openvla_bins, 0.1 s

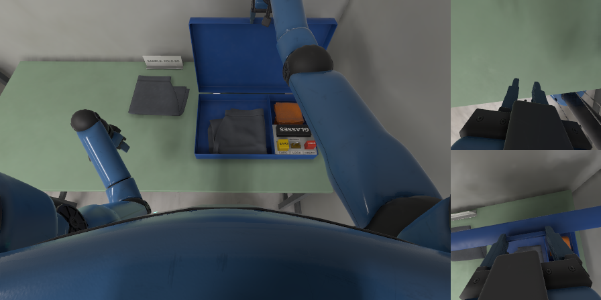R 144 -491 755, 0 -5 100, 100 1 0, 80. L -423 -13 829, 0 33 94, 94 33 -12, 30. Base. Head 0 66. Camera 912, 0 -41 -91

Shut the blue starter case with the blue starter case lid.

128 129 127 128 128 128 194 128 128 128 128 128 128 80 128 128 128 128 128
